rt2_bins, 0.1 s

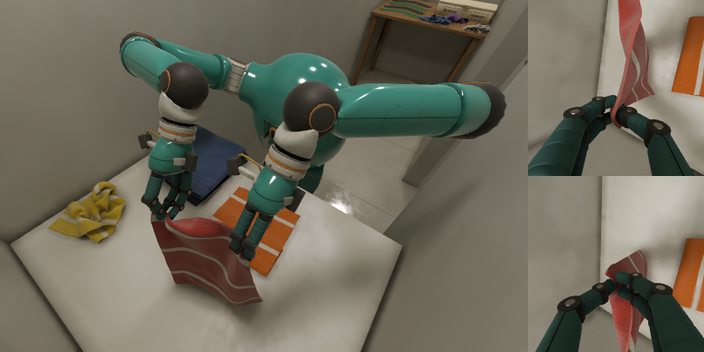R 632 -69 1091, 54 -4 -84, -84 4 -54, 0, tips 0 -8 146, 12 7 146, -12 8 146. L 636 113 1115, 52 -15 -84, -84 6 -53, 0, tips 0 4 146, 12 -5 148, -12 -3 146. Base. Camera 778 203 1490, -59 -26 -76, -43 90 2

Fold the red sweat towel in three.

0 128 128 128 128 128 128 255 128 128 128 128 128 128 128 128 128 128 128 128 128 128 128 255 128 128 128 128 128 128 128 128 128 128 128 128
